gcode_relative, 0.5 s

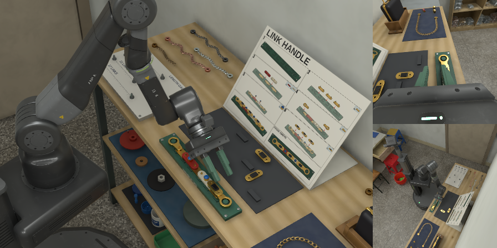R 345 -405 910, -22 -79 -57, -96 27 0, 31. Base. Camera -397 -936 1972, 54 48 -69, 67 -74 0

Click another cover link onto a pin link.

G91 G1 X104.1 Y-10.2 Z-0.5 A-0.6 B0.3 C0.0 S30.9
